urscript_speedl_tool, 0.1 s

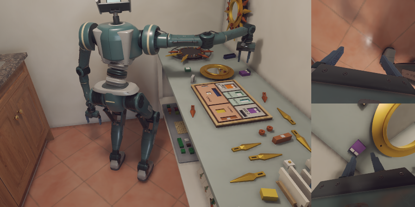R 565 630 1434, 1 100 1, -94 1 33, 44. L -589 1237 1585, -1 100 0, 96 1 -28, 110. Base. Camera 1532, -2 56 83, 100 4 0

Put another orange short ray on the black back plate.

speedl(in_tool([0.000, 0.000, 0.000, 0.00, 0.00, 0.00]), a=5) # right
rq_move(154) # right
speedl(in_tool([0.000, 0.000, 0.000, 0.00, 0.00, 0.00]), a=5) # left
rq_move(0) # left
set_base([-0.072, -0.034, 0.00])
